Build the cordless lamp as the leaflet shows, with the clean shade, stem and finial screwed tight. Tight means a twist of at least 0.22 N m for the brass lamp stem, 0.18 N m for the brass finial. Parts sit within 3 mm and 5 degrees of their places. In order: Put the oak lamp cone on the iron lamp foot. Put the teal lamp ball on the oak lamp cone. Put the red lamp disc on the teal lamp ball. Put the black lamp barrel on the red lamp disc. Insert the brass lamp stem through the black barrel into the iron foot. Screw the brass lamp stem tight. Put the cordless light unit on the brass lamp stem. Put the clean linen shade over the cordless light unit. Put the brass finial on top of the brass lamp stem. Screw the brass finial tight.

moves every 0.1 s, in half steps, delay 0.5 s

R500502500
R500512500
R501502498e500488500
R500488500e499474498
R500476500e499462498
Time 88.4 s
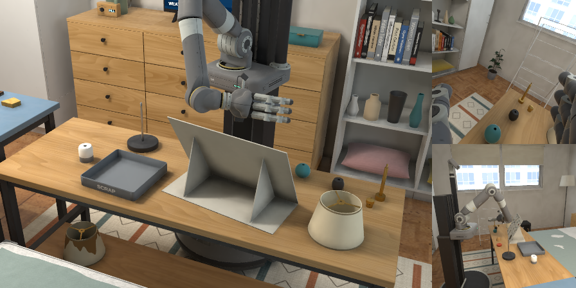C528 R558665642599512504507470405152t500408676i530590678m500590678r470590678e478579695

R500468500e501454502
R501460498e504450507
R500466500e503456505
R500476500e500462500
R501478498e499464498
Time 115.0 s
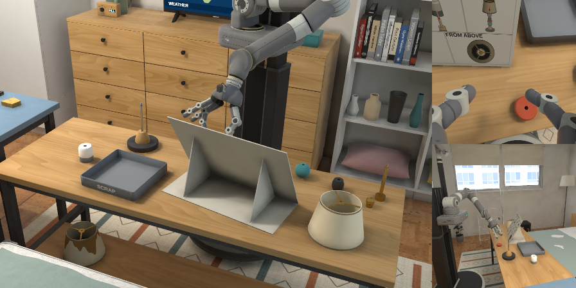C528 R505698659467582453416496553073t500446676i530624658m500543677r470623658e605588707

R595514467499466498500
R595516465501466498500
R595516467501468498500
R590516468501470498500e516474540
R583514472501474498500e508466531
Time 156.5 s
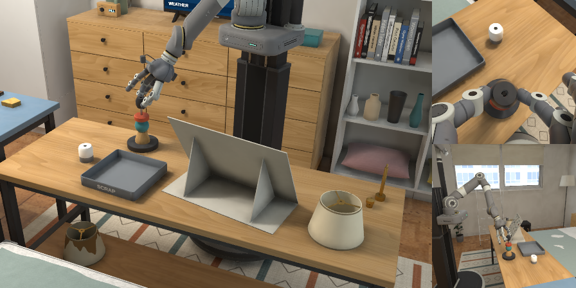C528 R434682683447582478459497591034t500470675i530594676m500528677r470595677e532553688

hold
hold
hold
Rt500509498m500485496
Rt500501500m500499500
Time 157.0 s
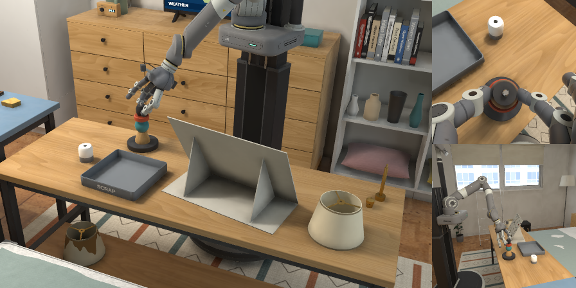C528 R433689683447582478459497591034t500470675i530594676m500528677r470595677e532561683

Rt500499500m500501500
Rt500497500m500502500
Rt500496500m500503500
Rt500494500i500509496m500505500r500508496
Ri500519490m500505500r500517491
Ri500517490r500521487
Ri500516489r500519487
Ri500512491r500511492
R499490496500498500500t500495500i500510492m500505500r500508493
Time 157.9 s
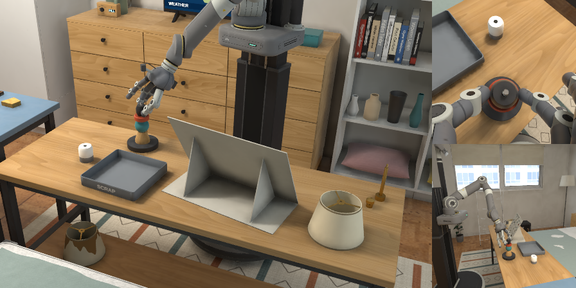C528 R434689683447582478459497591042t500466676i530595676m500532678r470595676e532561683

R502464494500494500500
R516442488500488500500t500504500i500504497m500495500r500504497
R536432475500482500500t500511500m500489500
R557438462502476501500t500507499i500499501m500489498r500502498
R570452451502474501500t500501500i500500501m500498500r500502498e565420573
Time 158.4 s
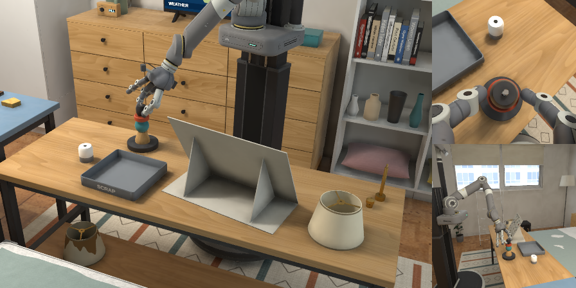C528 R434688683447582478459497591051t500462676i530619661m500536678r470621660e532561683

R578466447500472500500t500501500m500498500r500501499e566434569
R580474446500470500500t500512497i500497503m500482495r500497503e570448562
R582482445500468500500t500502501i500501500m500498501r500501500e568458559
R585488443500468500500t500504500i500500501m500495499r500499500e565462556
R586492446500468500500t500498502i500501499m500508503r500501499e563466556
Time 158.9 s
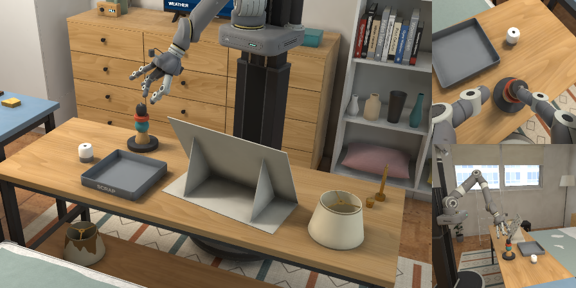C528 R444672677450581470445497583039t500467675i530624658m500529677r470623658e539545694

R587492444500466500500i500501499m500505501r500503497e559470554
R587496444499464502500e554474553
R586498446498464501500r500504496
R588502448498464499500
R590504449500464500500
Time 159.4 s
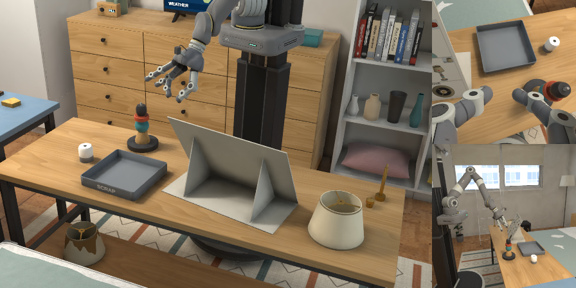C528 R468665663460581457423496564028t500471675i530623658m500522677r470622660e551536705

R590504447500464500500r500503497
R590506449498464499500r500503497
R589508451498464499500
R591508451498464499500
R592508454498466499500e523484536
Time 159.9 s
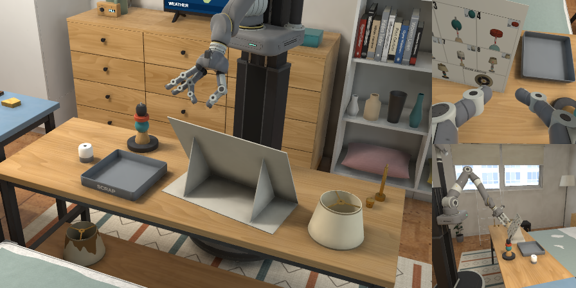C528 R494664649476581446406495534034t500470676i530625657m500527678r470622660e561534710

R592508454498466499500r500503497e522486533
R592510456500466500500
R592512456498466499500
R594514456498468499500r500503497
R595514461498470499500
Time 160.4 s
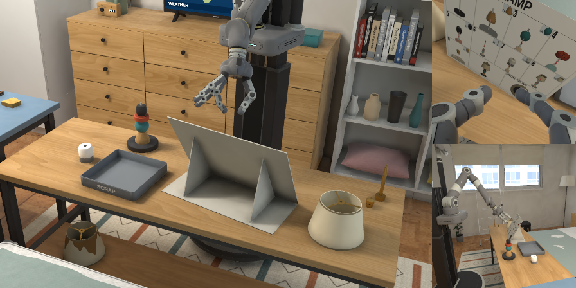C528 R520666636495580440400495501034t500470676i530625657m500527678r470621660e568536712

R596514463498472499500r500503497
R596514463498472499500r500503497
R596516463500474500500r500503497
R595516465501480498500r500503497
R597516465499486498500
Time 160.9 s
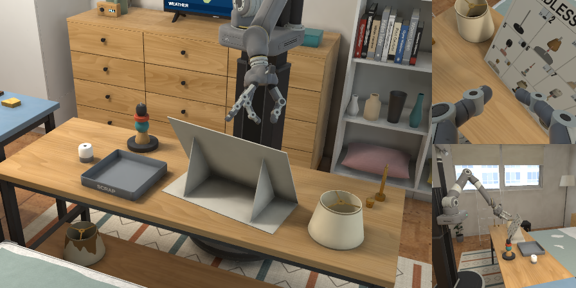C528 R547668624513579441405494470034t500470676i530625657m500527678r470619662e572539711

R599518468498492499500
R600518470
R601518473r500506495
R601518473
R601520475
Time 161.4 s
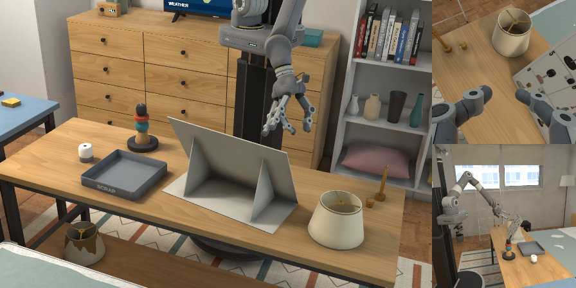C528 R574672615527579445414494450034t500470676i530625657m500527678r470616664e577544709

R602520477r500505496
R600520479r500505496
R593518479r500505496e536516521
R587518481r500504496e530516517
R578518483e523512513
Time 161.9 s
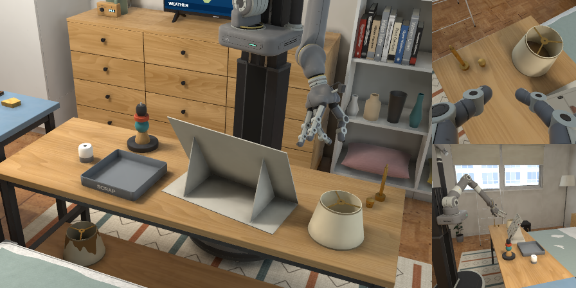C528 R602677608528579445415494448034t500470676i530625657m500527678r470618663e586551709

R567514484r500503497e523512513
R558512487r500505496e531512521
R551510490e539514530
R540508491r500502498
R525506493
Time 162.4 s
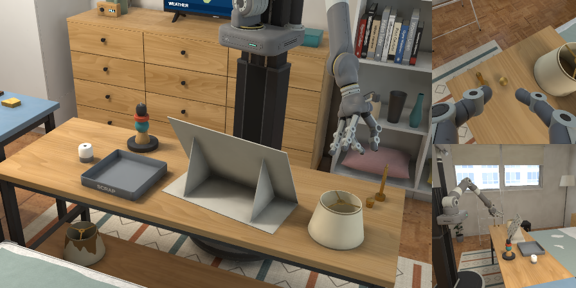C528 R628682604528579445415494448034t500470676i530625657m500527678r470622659e592560707

R516504494
hold
hold
hold
R497524497t500503500m500498500
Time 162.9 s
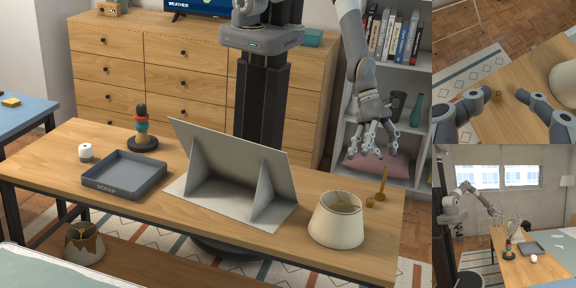C528 R642685602528579445415494448034t500470676i530625657m500527678r470625657e598568708

R499548498t500506498i500498501m500492498r500498502
R499562498t500502500i500500499m500498500r500499500
R499560496t500506498i500498501m500492498r500498502e507520498
R499558496t500499500i500502499m500502501r500501499e525530513
R505562497i500501500e532536518
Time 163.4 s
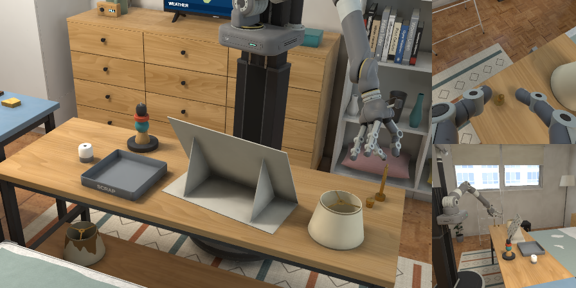C528 R643685601528579445415494448034t500470676i530625657m500527678r470625657e600569709

R504560495i500501500
R500556494t500499501r500503497
R502546494
R503536497
R501520496
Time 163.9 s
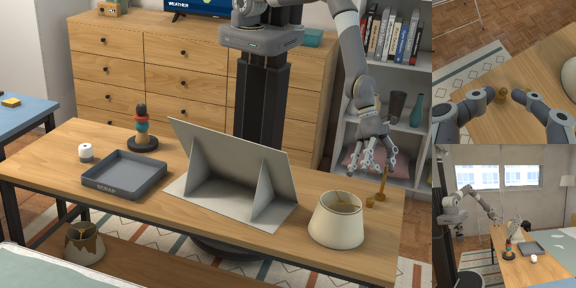C528 R643701602528579445415494448024t500475675i530625657m500522677r470624658e599579703

Ri500502498
R501502496
hold
hold
hold
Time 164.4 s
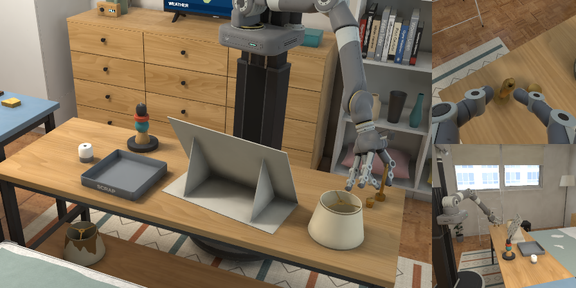C528 R643714601528579445415494448028t500473676i530623658m500524678r470622659e602591703

R501502496
R503502497
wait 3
Rt500505500i500502498m500495500r500502498
hold
Rt500505500m500495500
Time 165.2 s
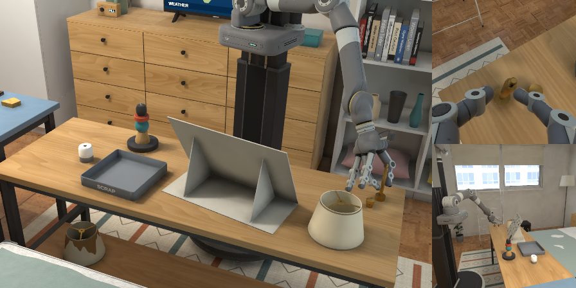C528 R643714601528579445415494448028t500473676i530623659m500524678r470622659e603591703

Rt500505500m500495500r500503497
Rt500505500m500495500
Rt500505500m500495500
Rt500505500m500495500
Rt500505500m500495500
Rt500503499m500495498
Rt500509496i500499500m500486493r500501499
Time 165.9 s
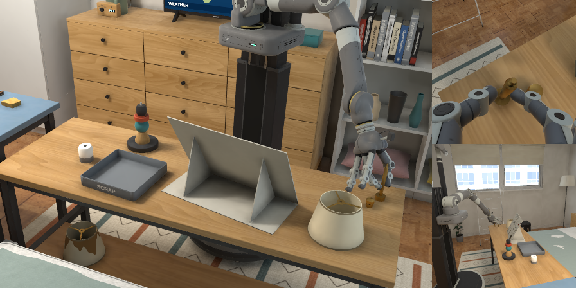C528 R643714601528579445415494448017t500479676i530622659m500519678r470621660e603591703

Rt500515493i500496504m500477488r500497503
Rt500516492i500493506m500475487r500493505
Rt500517493i500493505m500475488r500492506
Rt500516493i500493505r500492506
Ri500493505r500492505
Ri500493505r500494504
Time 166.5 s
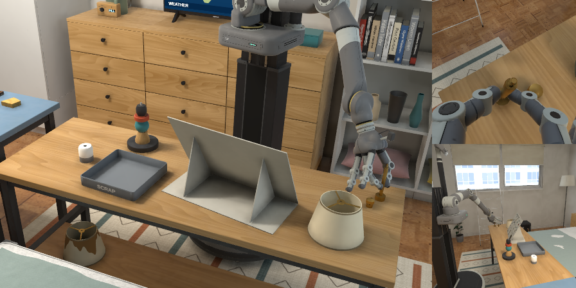C528 R643714601528579445415494448007t500483676i530621660m500514678r470620661e603591703

hold
R501492496i500499501r500496502
R499474496
R487454501504502501500
R466438511508506502500r500496502e490410520
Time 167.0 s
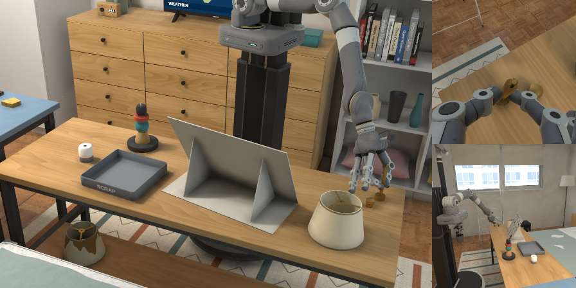C528 R643714601528579445415494448006t500485675i530610669m500513677r470609669e603591703

R443434519510508503500e501406540
R426442527509510505500r500496502e502410544
R413452527511512505500e496414543
R406462531513512504500
R401466532513512504500r500498501
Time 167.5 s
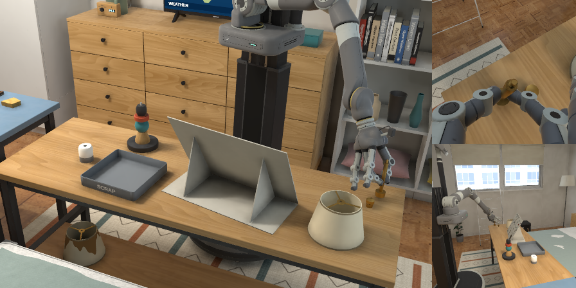C528 R642708602527579445415494448006t500485675i530606672m500513677r470602673e600585702

R403470533513510506500
R401472532513512506500
R401476534513514504500
R399478533512512503500
R399480533512512503500
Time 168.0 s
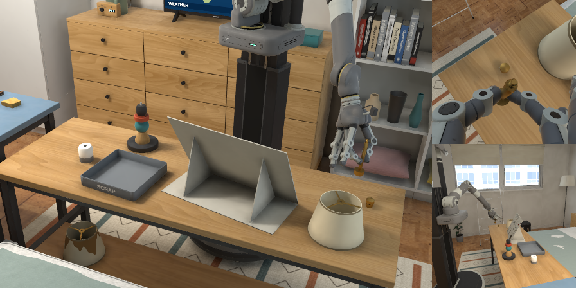C528 R622693609520584450410495456006t500485675i530606672m500513677r470598675e596565707

R399482533512514503500
R401482534512514503500
R399482533510514503500e488456536
R397484533510514503500e484458535
R399486533508514500500e478456533
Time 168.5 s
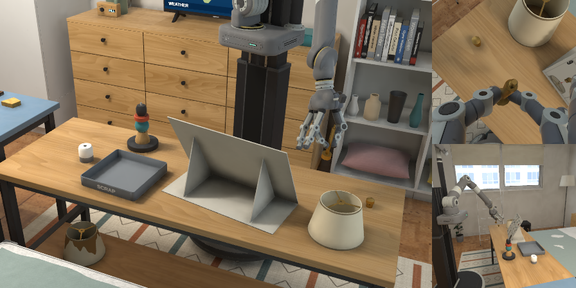C528 R596685618512590457406496466006t500485675i530606672m500513677r470597676e589552711

R399486533506514500500
R399486533506514502500
R401486534504514501500
R401488532502514501500
R399488532500514500500
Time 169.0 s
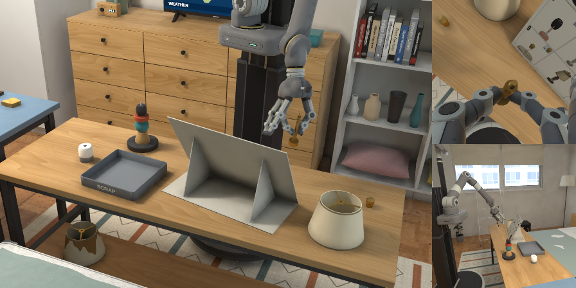C528 R568679628505593464402497478006t500485675i530606672m500513677r470597676e581543712

R399488533499514502500e459456534
R401490534498514501500e458458536
R403490535496512501500e452456536
R399488533496512501500e447456539
R399488533495514503500e447458541
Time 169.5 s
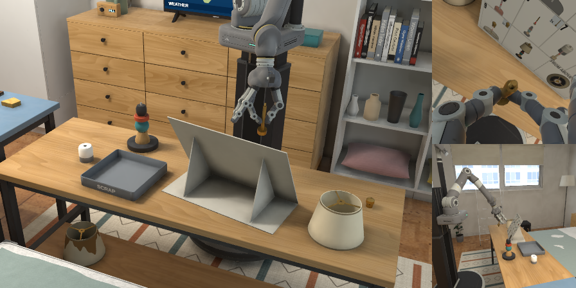C528 R541674638501594467400498491006t500485675i530606672m500513677r470597676e568536712

R401490534493514502500e451462542
R401490534493512502500e455466539
R399490532491512504500e460468537
R399488532489514503500e465472536
R399488533491512504500
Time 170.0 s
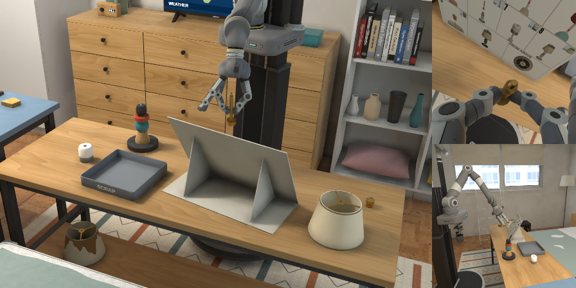C528 R514670648496593464400497504006t500485675i530606672m500513677r470597676e554530713

R399490532490512505500
R399490532488512505500
R401490532488510505500
R401490532490510505500
R406492531490510505500
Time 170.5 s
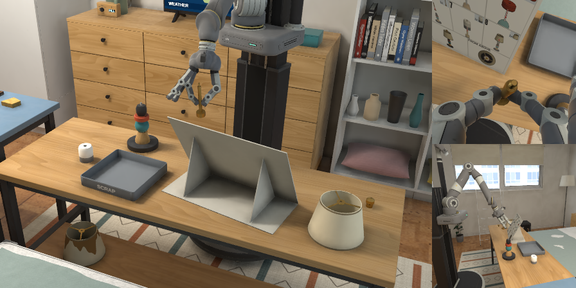C528 R486667658489590457401496517006t500485675i530606672m500513677r470597676e541528712

R413494527491510504500
R423494524493508504500
R432494520495506505500
R443496519495506503500
R452496515495504503500
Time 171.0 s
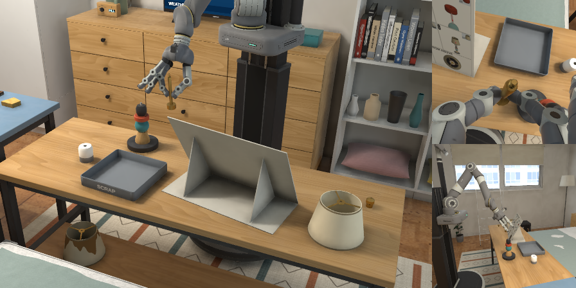C528 R460664668481585450404495527006t500485675i530606672m500513677r470597676e528530709

R461498512
R471500508498502501500
R480500503
R492500500499502502500
R496500499
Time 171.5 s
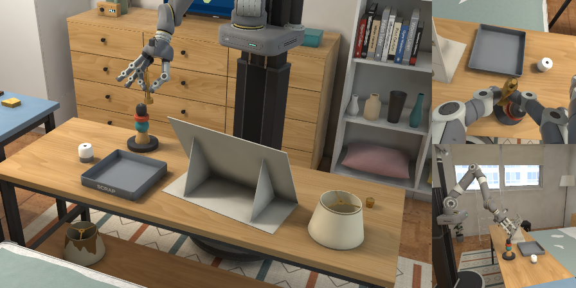C528 R440663675475580446406494534006t500485675i530606672m500513677r470597676e517534706

hold
hold
hold
hold
R494500498
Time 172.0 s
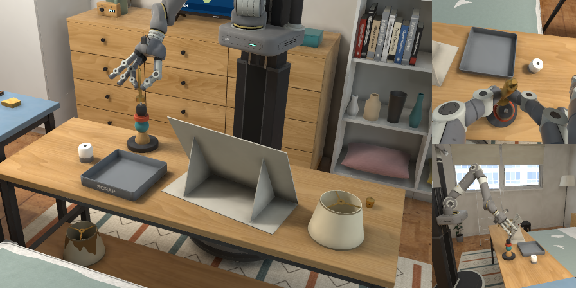C528 R434662677474579444407494536006t500485675i530606672m500513677r470597676e513535706

hold
hold
hold
R496504507
R495506517
R495506524
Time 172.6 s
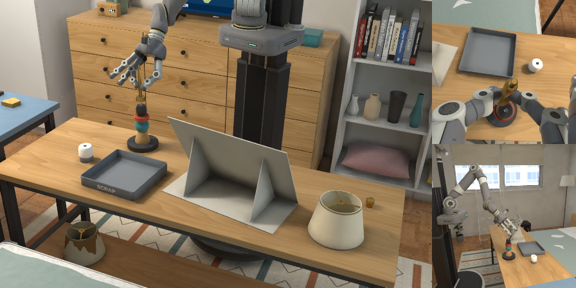C528 R433662677473579444407494536006t500485675i530606672m500513677r470597676e513535706

R495508524
R494510519
R496512513
R496512507
R497512503
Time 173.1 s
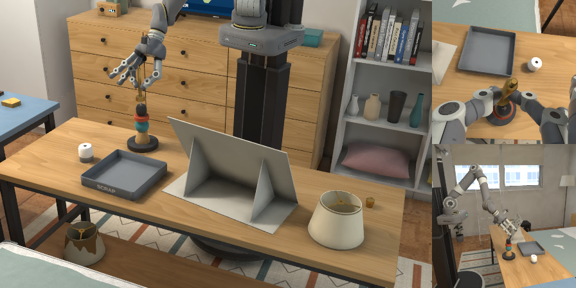C528 R433662679473579444407494536006t500485675i530606672m500513677r470597676e512535706

R496512499
R497512497
R497512497
R498510499
R498510499
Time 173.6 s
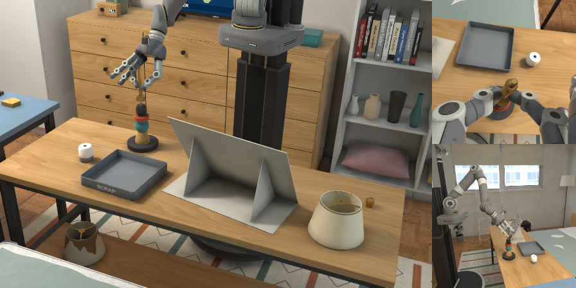C528 R433665684473579444407494536006t500485675i530606672m500513677r470597676e509536706

R496512499
hold
hold
hold
hold
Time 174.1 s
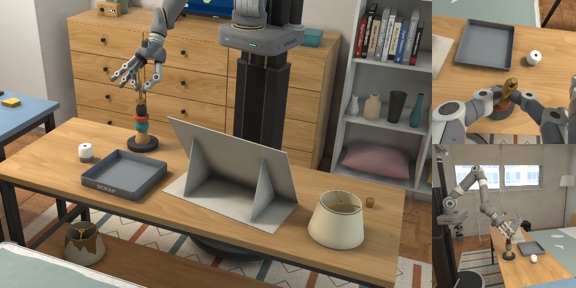C528 R433667684473579444407494536006t500485675i530606672m500513677r470597676e508538704

hold
R499502498500516500500
R499502496500532500500m500477489r500499500
R501502496500538500500
R501502496500538500500
R499502496500538500500t500515494m500477490r500499500
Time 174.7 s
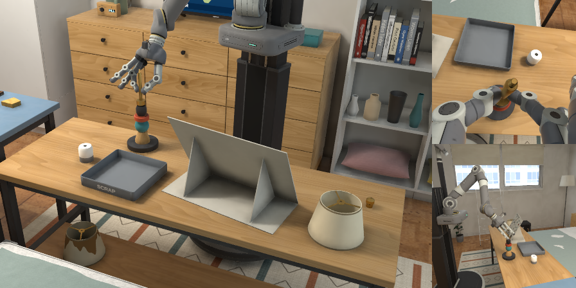C528 R433669684473579444407494536006t500485675i530606672m500513677r470597676e507539703

R499500496502536501500
R499500496502522501500
Rt500515493
hold
hold
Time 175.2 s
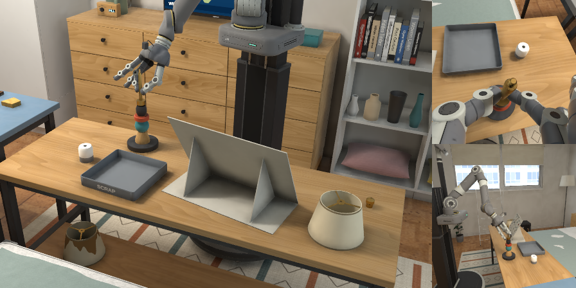C528 R433669684458579454421494562006t500485675i530606672m500513677r470596676e517539701

R496498499
R496496499
hold
hold
Rt500508497m500488495
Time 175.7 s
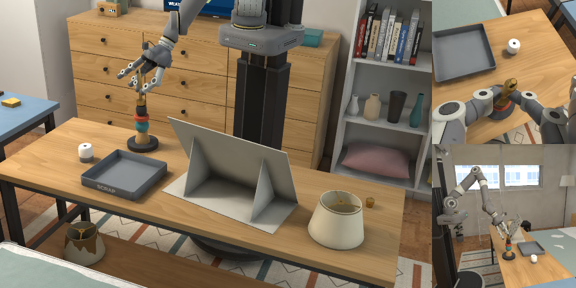C528 R433669684453579461430494572006t500485676i530606672m500514678r470595676e523539700

Rt500499500i500501500m500499500
Rt500499500m500501500
Rt500498500m500503500
Rt500497499i500500501m500504499
Rt500495499i500505497m500505499r500509496
Ri500511492m500504500r500517491
Rt500498500i500508494r500517490
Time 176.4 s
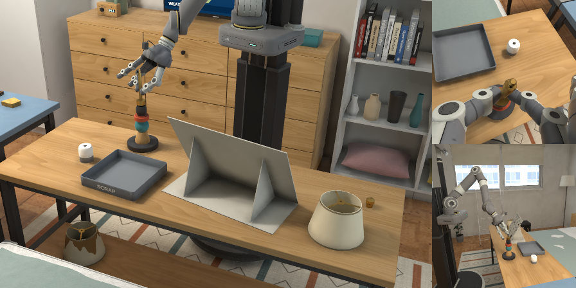C528 R433668684453579461430494571007t500483676i530606672m500514678r470595676e523539700

R497502497500492500500t500497500i500512491m500503500r500516489
R496502499502476499500i500509492r500514490
R494502498505462495500i500510492m500502500r500511492
R490502497511450491500i500509492
R490500497517446490500i500508493r500502498
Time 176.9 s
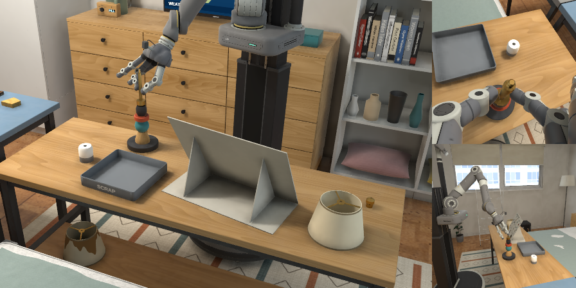C528 R433668684453579460430494571018t500478675i530609669m500519678r470603672e524538700

R490500497522448490500i500505496e471470542
R493498496526452491500r500502498e493486519
R491500495529452494500r500503497e502492507
R491500495535446495500e508496500
R491500493542438499500e519500493
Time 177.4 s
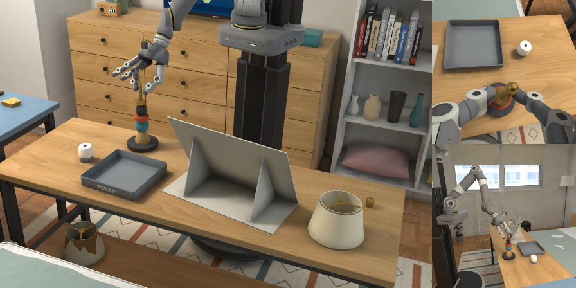C528 R433668684466582453414493550023t500475675i530620661m500522678r470623658e514536704

R495502490544432506500e527500491
R496502491540422512500e535494495
R496502493532414513500
R495502495518410511500
R497502497509408507500
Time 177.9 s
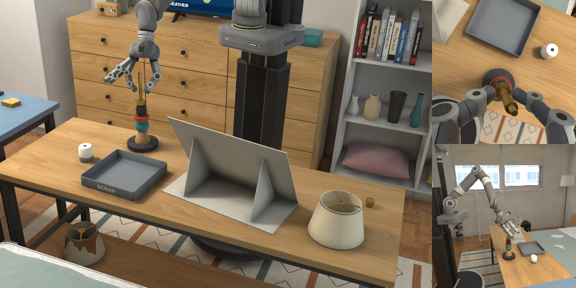C528 R432667684493594466400493502024t500475675i530625657m500522678r470622659e508540703

R497502497503408503500
R495502495499408502500e484450556
R495502496500410500500
R497504497500410500500
R496504499500412500500
